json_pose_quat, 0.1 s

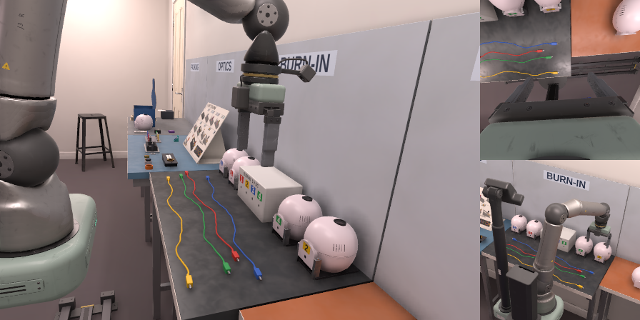R 441 -143 297, 0 0 -100, 0 -100 0, 110. Base. Camera 226 -633 425, 35 90 -27, 94 -34 7
{"arm": {"position": [0.441, -0.143, 0.297], "rotation": [0.000, 1.000, 0.000, 0.000], "gripper": 0.110}, "base": [0.000, 0.000, 0.000]}

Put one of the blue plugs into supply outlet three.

{}
